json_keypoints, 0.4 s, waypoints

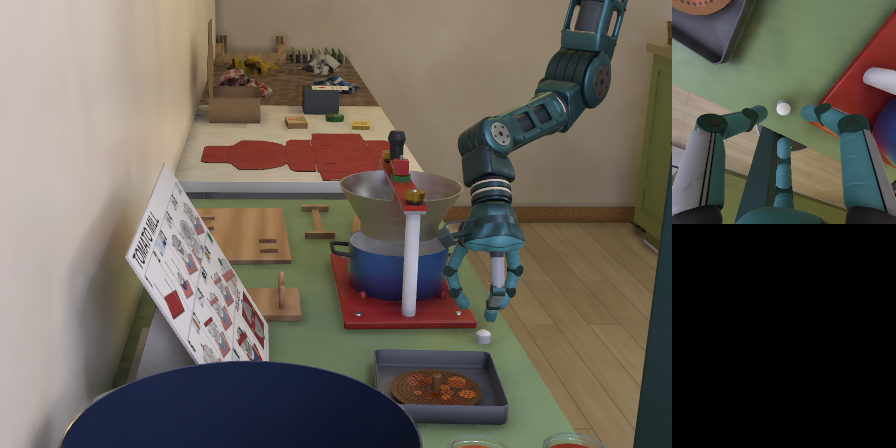R 113 402 821, 0 0 -100, 60 -80 0, 46, tips 0 -31 153, 27 16 153, -27 16 153. Base. Camera -389 1666 1356, 50 -82 -30, -85 -53 2
{"arm": {"points": [113.1, 402.2, 941.5, 93.5, 428.8, 821.5, 133.4, 376.0, 821.5], "thumb": [0.0, -31.3, 152.6], "index": [27.4, 15.8, 152.8], "middle": [-27.0, 15.6, 152.7]}, "base": [0.0, 0.0, 0.000]}

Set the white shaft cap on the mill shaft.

{"arm": {"points": [113.1, 401.9, 905.9, 97.6, 423.1, 785.9, 129.1, 381.2, 785.9], "thumb": [0.0, -24.8, 151.6], "index": [20.4, 12.1, 150.8], "middle": [-20.0, 11.9, 150.8]}, "base": [0.1, 0.0, 0.000]}
